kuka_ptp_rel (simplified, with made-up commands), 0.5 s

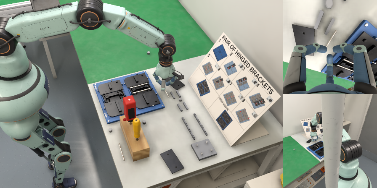R joints 18 64 56 2 55 162, 620 -209 834, 0 0 -100, -100 2 0, 18, tips 0 -17 132, 15 8 133, -15 8 132. Torso joints 310. Base. Camera 152 -1147 1927, 24 63 -74, 93 -36 -1

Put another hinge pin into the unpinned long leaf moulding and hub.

PTP_REL {A1 0.20, A2 0.82, A3 -0.48, A4 0.04, A5 -0.33, A6 -0.23}
GRIP(18.6)
